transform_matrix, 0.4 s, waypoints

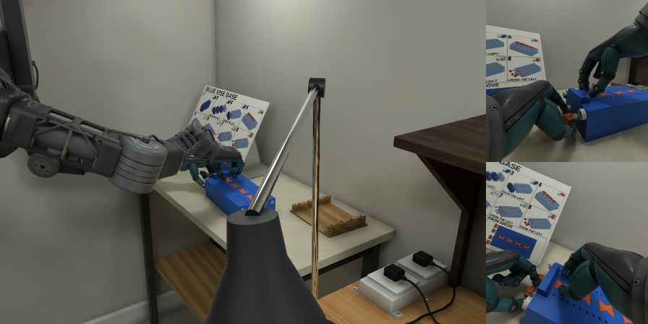R 633 66 78, 15 28 -95, 96 20 22, 19, tips 15 31 124, 24 64 125, 6 64 125, -10 40 66. L 600 124 26, 40 -58 -71, -91 -15 -39, 13, tips 15 -27 124, 16 -66 125, 7 -44 68, -10 -41 60. Base. Camera 271 -1178 595, 29 89 -34, 95 -31 0
right matrix: -0.248 0.956 0.155 0.633 0.938 0.197 0.284 0.066 0.241 0.216 -0.946 0.078; gripper: 0.019; thumb: 0.015 0.031 0.124; index: 0.024 0.064 0.125; middle: 0.006 0.064 0.125; ring: -0.010 0.040 0.066
left matrix: -0.116 -0.908 0.403 0.600 -0.800 -0.155 -0.580 0.124 0.589 -0.389 -0.708 0.026; gripper: 0.013; thumb: 0.015 -0.027 0.124; index: 0.016 -0.066 0.125; middle: 0.007 -0.044 0.068; ring: -0.010 -0.041 0.060
base: 0.000 0.000 0.000

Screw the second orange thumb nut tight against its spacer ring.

right matrix: -0.244 0.958 0.149 0.629 0.941 0.196 0.277 0.063 0.236 0.208 -0.949 0.061; gripper: 0.039; thumb: 0.010 0.011 0.126; middle: 0.006 0.065 0.125; ring: -0.010 0.040 0.065
left matrix: 0.072 -0.982 0.177 0.598 -0.767 -0.168 -0.619 0.124 0.638 -0.091 -0.765 0.026; gripper: 0.008; thumb: 0.015 -0.031 0.124; index: 0.015 -0.063 0.125; middle: 0.006 -0.044 0.074; ring: -0.010 -0.040 0.066
